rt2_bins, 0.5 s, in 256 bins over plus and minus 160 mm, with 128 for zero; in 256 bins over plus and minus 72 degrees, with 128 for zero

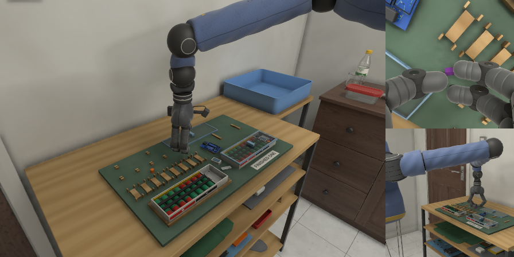R 797 -153 48, 0 0 -100, -57 82 0, 2, tips 0 -14 159, 15 13 161, -15 7 158. Base. Camera 288 308 520, 61 -61 -50, -70 -71 1

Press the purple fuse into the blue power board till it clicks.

0 96 60 128 128 128 74 255 128 128 128 128 128 128 128 128 128 128 128 128
